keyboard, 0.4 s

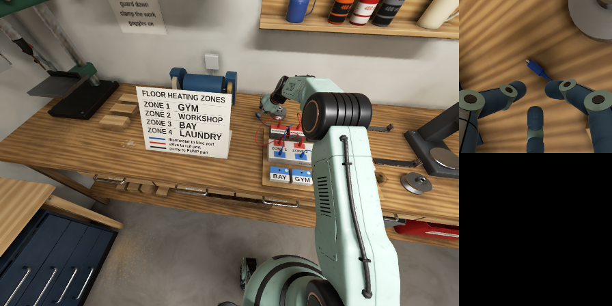R 181 595 705, -20 86 48, 32 52 -80, 24, tips 0 -20 147, 17 10 147, -17 10 147. Base. Camera 675, 0 82 58, 100 0 0

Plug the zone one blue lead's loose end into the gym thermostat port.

> d1 f6 w1 e1 x1
